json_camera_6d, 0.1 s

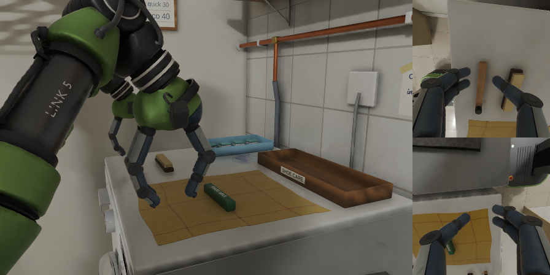R -48 72 428, 1 98 21, -93 9 -35, 38, tips 0 -28 146, 12 27 147, -12 26 147. L -208 30 864, 2 98 21, 93 -9 35, 37, tips 0 28 145, 12 -26 147, -12 -27 147. Base. Camera 257, -1 -98 -21
{"right": {"position": [-0.048, 0.072, 0.428], "rotation": [0.364, 0.189, -0.912, -0.931, 0.089, -0.353], "gripper": 0.038, "thumb": [0.000, -0.028, 0.146], "index": [0.012, 0.027, 0.147], "middle": [-0.012, 0.026, 0.147]}, "left": {"position": [-0.208, 0.030, 0.864], "rotation": [-0.363, -0.193, 0.911, 0.932, -0.092, 0.352], "gripper": 0.037, "thumb": [0.000, 0.028, 0.145], "index": [0.012, -0.026, 0.147], "middle": [-0.012, -0.027, 0.147]}, "base": [0.000, 0.000, 0.000]}

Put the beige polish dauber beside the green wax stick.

{"right": {"position": [-0.048, 0.072, 0.428], "rotation": [0.364, 0.188, -0.912, -0.931, 0.089, -0.353], "gripper": 0.038, "thumb": [0.000, -0.028, 0.146], "index": [0.012, 0.027, 0.147], "middle": [-0.012, 0.027, 0.147]}, "left": {"position": [-0.205, 0.058, 0.870], "rotation": [-0.366, -0.193, 0.911, 0.931, -0.092, 0.354], "gripper": 0.038, "thumb": [0.000, 0.028, 0.145], "index": [0.012, -0.027, 0.147], "middle": [-0.012, -0.026, 0.147]}, "base": [0.000, 0.000, 0.000]}
